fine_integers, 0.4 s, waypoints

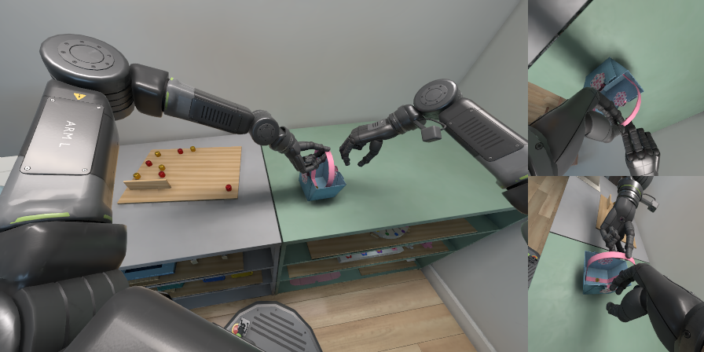R 569 -72 141, 0 0 -100, -2 100 0, 22, tips 15 28 125, 24 65 125, 6 65 125, -10 40 66, -21 39 60. L 544 22 164, 52 -85 -6, 9 -2 100, 0, tips 14 -32 125, 22 -44 122, 5 -46 122, -10 -43 56, -22 -42 51. Base. Head 22 44. Camera 92 31 508, 63 27 -73, 37 -93 -2
56873,-7200,14116,-304,31393,20,2198,1480,2823,12462,2399,6503,12516,618,6538,12530,-963,4023,6578,-2110,3945,5960,54389,2219,16394,15687,4979,3709,0,1408,-3208,12540,2161,-4438,12244,529,-4559,12167,-978,-4290,5620,-2202,-4185,5107,0,0,0,3785,7644

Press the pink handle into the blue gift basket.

57071,-7242,14039,-301,31404,31,2192,1490,2854,12463,2395,6472,12512,589,6532,12529,-967,4037,6539,-2175,3942,5910,54313,2313,17217,15895,5105,3589,0,1720,-5882,11578,2056,-4136,12044,534,-4317,12025,-989,-4325,5650,-2171,-4190,5111,-3,1,-3,3782,7644
